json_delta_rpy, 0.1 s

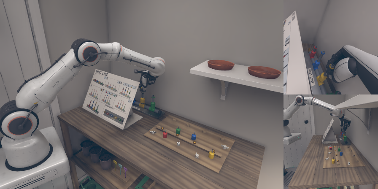R 777 204 152, -3 24 -97, 48 86 20, 5, tips 22 51 176, 34 78 178, 8 76 176, -14 62 79, -31 59 72. Base. Camera 110 -726 639, 52 74 -41, 82 -57 2

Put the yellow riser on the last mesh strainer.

{"arm": {"position": {"x": 0.3, "y": -0.1, "z": -0.1}, "rotation": {"roll": 0.1, "pitch": 0.0, "yaw": -6.4}, "grip": 0.00, "middle": {"middle_x": 0.2, "middle_y": 0.4, "middle_z": 1.3}}}
